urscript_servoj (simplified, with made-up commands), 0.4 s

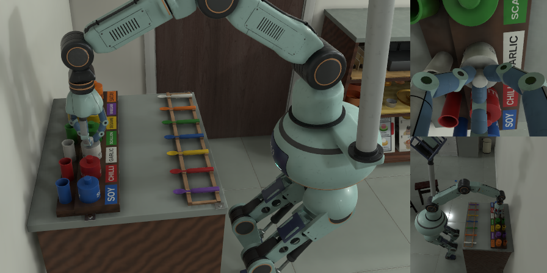R joints -5 40 66 -1 64 -138, 600 52 85, 0 0 -100, -80 60 1, 11, tips 0 -12 146, 12 8 146, -11 8 146. Torso joints 224. Base. Camera 508 1052 776, -18 -80 -57, -98 19 4
servoj([-0.0838, 0.7068, 1.1552, -0.0124, 1.1123, -2.4039])
rq_move(236)
set_thumb([0.000, -0.012, 0.146])
set_index([0.012, 0.008, 0.146])
set_middle([-0.011, 0.008, 0.146])
set_torso([0.224])
set_base([0.000, 0.000, 0.0000])

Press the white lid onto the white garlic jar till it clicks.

servoj([-0.0837, 0.7096, 1.1556, -0.0124, 1.1085, -2.4039])
rq_move(237)
set_thumb([0.000, -0.014, 0.146])
set_index([0.014, 0.008, 0.146])
set_middle([-0.014, 0.008, 0.146])
set_base([0.000, 0.000, 0.0003])
